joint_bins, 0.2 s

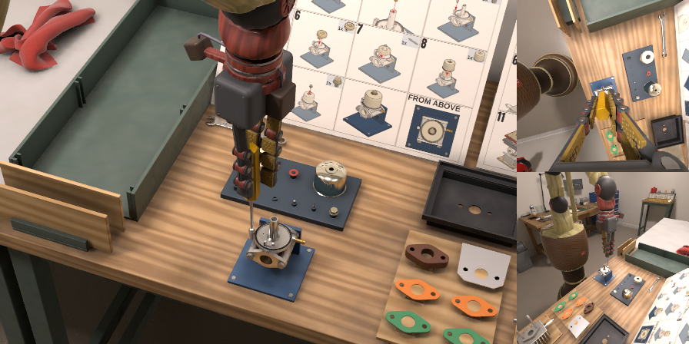R joints 16 7 31 95 0 47 94, 549 -145 171, 1 -1 -100, 94 -33 1, 21. Torso joints 246. Base. Camera -183 -324 947, 68 16 -71, 25 -97 2

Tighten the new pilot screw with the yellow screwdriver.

128 128 128 128 127 128 219 22 128 128 128 128
